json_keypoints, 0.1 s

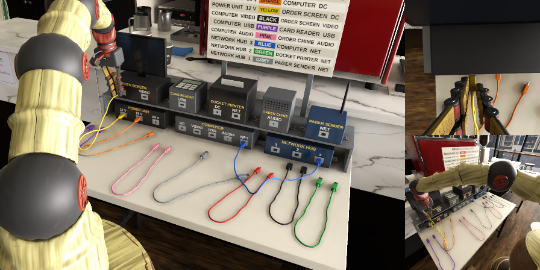R 566 659 144, 16 7 -98, 41 -91 0, 11. Base. Camera -83 -434 682, 62 60 -51, 71 -70 3
{"arm": {"points": [546.0, 651.2, 262.6, 559.2, 673.3, 144.4, 571.8, 645.3, 144.5]}, "base": [0.0, 0.0, 0.000]}

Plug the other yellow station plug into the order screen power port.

{"arm": {"points": [554.0, 654.5, 262.4, 570.7, 672.8, 144.5, 578.9, 654.6, 144.5]}, "base": [0.1, 0.1, 0.000]}
